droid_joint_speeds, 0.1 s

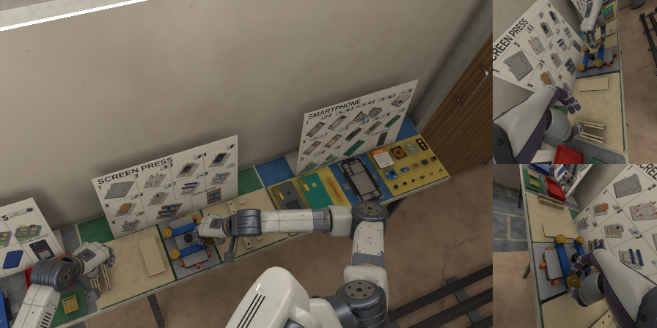R joints 50 40 -78 113 40 -54 29, 464 -49 61, -1 1 -100, 68 73 0, 19, tips 11 30 124, 25 62 125, 6 66 125, -10 43 56, -22 42 51. L joints 26 64 -37 110 80 -57 -25, 479 265 119, 0 0 -100, -57 82 0, 26, tips 15 -26 124, 24 -68 125, 7 -67 125, -10 -41 66, -21 -39 59. Torso joints 813. Base. Camera -12 158 1404, 44 -27 -86, -40 -91 8

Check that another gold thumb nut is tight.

[0.00, 0.00, 0.00, -0.01, 0.01, 0.01, -0.01, 0.95, -0.011, -0.042, 0.032, 0.007, 0.016, 0.012, 0.003, 0.028, 0.020, 0.000, 0.000, 0.000, 0.000, 0.000, 0.000, 0.01, -0.01, 0.00, -0.01, -0.01, -0.01, 0.01, 0.73, 0.000, 0.000, 0.000, 0.000, 0.000, 0.000, 0.000, 0.000, 0.000, 0.000, 0.000, 0.000, 0.000, 0.000, 0.000, 0.000, 0.000, 0.000, 0.00]
